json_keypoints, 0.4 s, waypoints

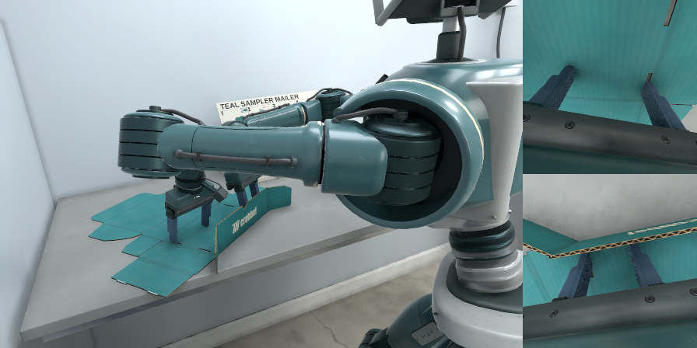R 471 -43 26, -17 -2 -98, -11 99 0, 50. L 552 112 17, 22 -3 -97, 12 99 0, 89. Base. Camera -53 646 421, 54 -77 -33, -83 -56 -7
{"right": {"points": [491.7, -40.8, 143.8, 474.8, -77.3, 25.5, 466.9, -8.2, 25.8]}, "left": {"points": [525.8, 115.1, 133.5, 558.7, 165.8, 16.4, 546.0, 57.6, 16.6]}, "base": [0.0, 0.0, 0.000]}

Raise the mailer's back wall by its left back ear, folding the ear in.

{"right": {"points": [464.6, -31.4, 130.7, 444.0, -66.3, 12.5, 443.0, 3.2, 12.6]}, "left": {"points": [520.7, 124.6, 121.7, 555.6, 171.8, 3.5, 532.5, 64.2, 4.9]}}
